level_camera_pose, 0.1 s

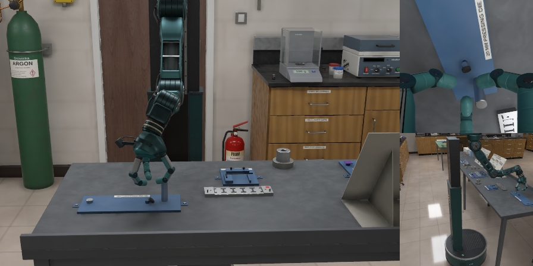R -143 568 1329, 0 100 0, 67 0 74, 32, tips 0 -24 136, 21 12 137, -21 12 136. Base. Camera 640, 0 30 96, 100 0 0
R464642582500600500567500574032t500500500i500500500m500500500 B500500500

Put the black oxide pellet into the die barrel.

R464643582500600500569500573032t500501500m501500500
